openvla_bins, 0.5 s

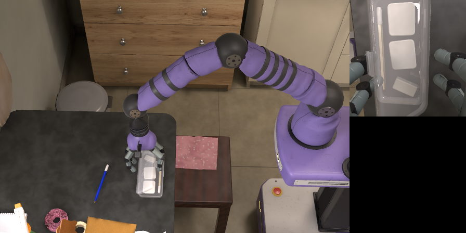R -94 158 1703, 10 75 65, -99 4 10, 70, tips 18 -44 147, 18 42 147, -18 43 147, -18 -42 147. Camera 1521, 1 -58 -81

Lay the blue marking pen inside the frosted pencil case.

118 122 113 129 100 149 85 128 137 125 128 119 123 128 117 123 128 139 123
